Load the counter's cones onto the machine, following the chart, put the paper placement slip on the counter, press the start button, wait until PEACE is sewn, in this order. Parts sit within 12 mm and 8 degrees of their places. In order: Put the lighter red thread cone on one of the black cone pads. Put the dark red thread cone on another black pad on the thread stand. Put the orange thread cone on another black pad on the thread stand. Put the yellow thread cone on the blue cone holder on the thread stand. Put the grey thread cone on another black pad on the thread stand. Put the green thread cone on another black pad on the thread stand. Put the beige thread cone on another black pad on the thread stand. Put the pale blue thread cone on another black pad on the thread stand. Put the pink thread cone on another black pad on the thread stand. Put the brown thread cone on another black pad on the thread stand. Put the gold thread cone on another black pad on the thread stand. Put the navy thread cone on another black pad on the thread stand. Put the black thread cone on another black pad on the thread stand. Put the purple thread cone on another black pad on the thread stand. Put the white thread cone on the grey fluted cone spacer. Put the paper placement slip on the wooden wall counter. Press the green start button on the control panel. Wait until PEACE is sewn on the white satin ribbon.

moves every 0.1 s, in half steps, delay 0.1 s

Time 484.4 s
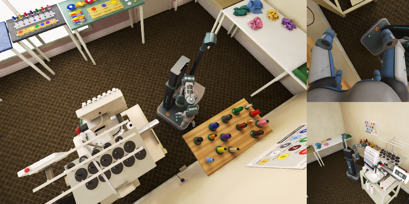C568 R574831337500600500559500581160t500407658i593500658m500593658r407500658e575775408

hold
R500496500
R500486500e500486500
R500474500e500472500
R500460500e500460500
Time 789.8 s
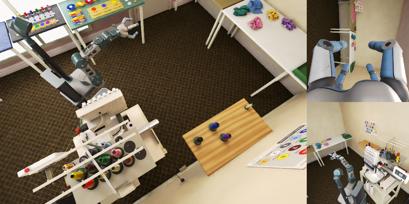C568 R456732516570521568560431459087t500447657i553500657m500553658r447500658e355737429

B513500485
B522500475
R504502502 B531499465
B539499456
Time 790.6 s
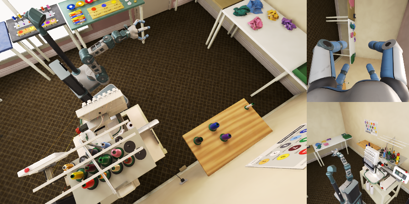C568 R484731507582521554551431449087t500447657i553500657m500553658r447500658e369737440

R502500499 B565495427
B568495425
B569495426
B569495426
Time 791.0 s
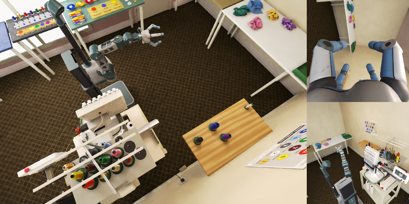C568 R510731492591521537540431440087t500447657i553500657m500553658r447500658e387737450

B568495427
B566495431
B562495434
B558496439
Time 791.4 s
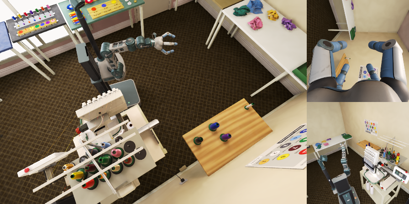C568 R538732469597521516526431433087t500447657i553500657m500553658r447500658e408737455

B553497446
B547497453
R499500502 B540498458
B532498467
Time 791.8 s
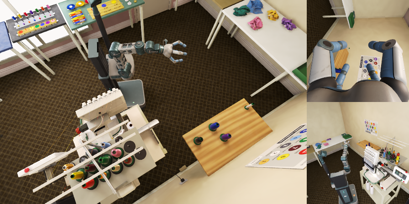C568 R558732443598521496512431429087t500447657i553500657m500553658r447500658e425737456

B524498476
R499498502 B515499485
R499498502 B507499494
hold
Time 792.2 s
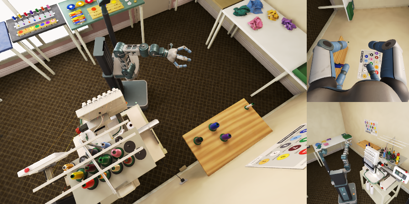C568 R564732432597521488506431428087t500447657i553500657m500553658r447500658e433737456

hold
hold
hold
hold
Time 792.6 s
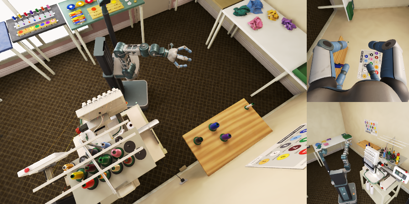C568 R565731432597521488506431428087t500447657i553500657m500553658r447500658e434737456

hold
hold
hold
B500500500
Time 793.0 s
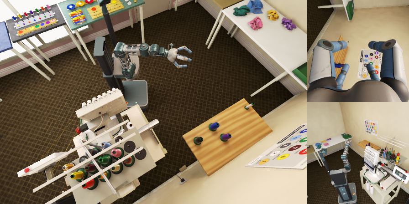C568 R564732431597521487505431428087t500447657i553500657m500553658r447500658e434737456

B503500497
B509500491
B516500484
B524500479
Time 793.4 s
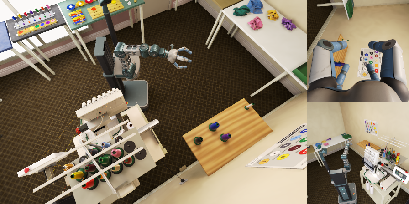C568 R565731428597521485503431428087t500447657i553500657m500553658r447500658e435737456

B531499473
B538499466
R501500498 B543499460
B549498454
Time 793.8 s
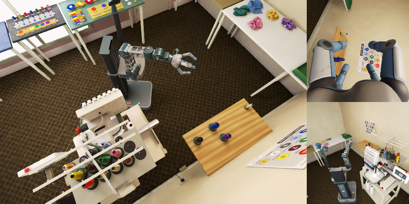C568 R572731413595521475496431428087t500447657i553500657m500553658r447500658e444737454

R499500497 B554498446
R502502496 B559497441
B563497437
B566496433
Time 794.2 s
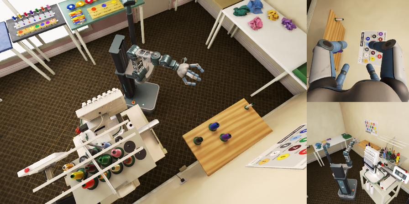C568 R581731386589521459484431430087t500447657i553500657m500553658r447500658e461737449

R500500498 B567496431
B569496429
B570496429
B570495428
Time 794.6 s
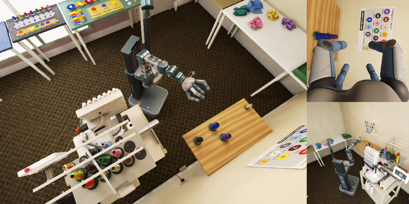C568 R584731351578521441469431435087t500447657i553500657m500553658r447500658e481737439

B569495429
B568495432
B566496435
B562496438
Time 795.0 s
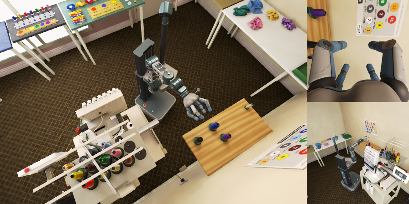C568 R580731316564521426456431443087t500447657i553500657m500553658r447500658e498737424

R498500500 B558496442
B554497446
B549497453
B543498458
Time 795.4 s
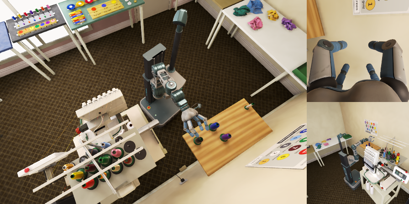C568 R571732288549521415446431452087t500447657i553500657m500553658r447500658e510737409

R499498503 B537498465
B530499472
R501500502 B523499479
R501500502 B516499487
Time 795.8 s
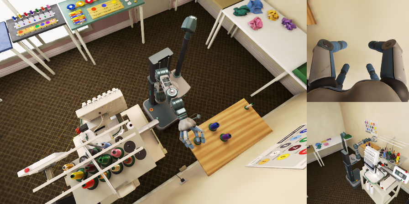C568 R563732272540521411441431458087t500447657i553500657m500553658r447500658e516737398

B508499493
hold
R500498504
hold
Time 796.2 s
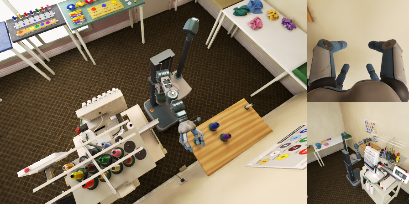C568 R562731270538521410441431459087t500447657i553500657m500553658r447500658e518737395

hold
hold
hold
hold
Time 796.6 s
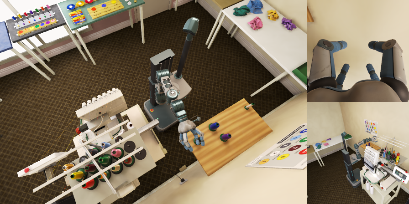C568 R562732270538521410440431459087t500447657i553500657m500553658r447500658e517737395

hold
hold
hold
R505506502500496500500 B500500500
R515514503500490500500
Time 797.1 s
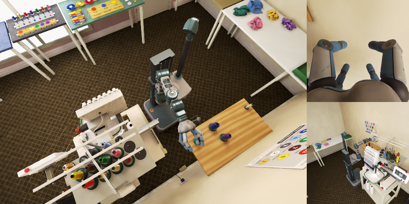C568 R562732270538521410440431459087t500447657i553500657m500553658r447500658e517737395

R531530509499482498500
R551542512497474499500
R574558521500466500500
R591568528501464502500
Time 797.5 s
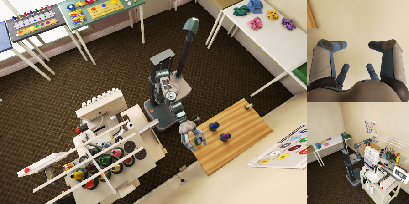C568 R568737272548520415445431453087t500447657i553500657m500553658r447500658e517737395

R599572535501466502500
R601572540503470501500
R599572548503472501500
R597572554501474502500
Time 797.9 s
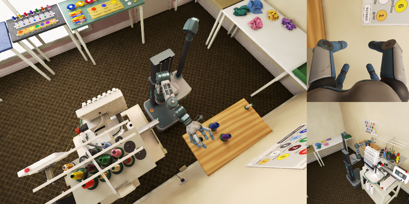C568 R589752279567521429459431441087t500447657i553500657m500553658r447500658e518736390

R593570560501476502500
R592568566501476502500
R587568570501478502500
R585568574503480501500
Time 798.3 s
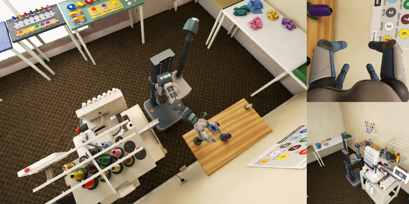C568 R609767292579522442471431434087t500447657i553500657m500553658r447500658e520736387

R582566577503482501500
R577562580501484502500
R565554575501486502500
R553546565501488502500
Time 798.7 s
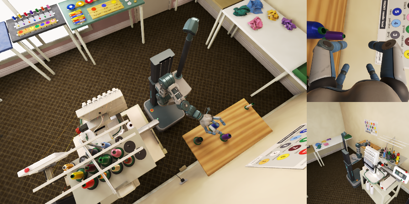C568 R627781308585523453480431430087t500447657i553500657m500553658r447500658e524736384

R540534547501490502500
R527524531500492500500
R514512518500496500500
hold
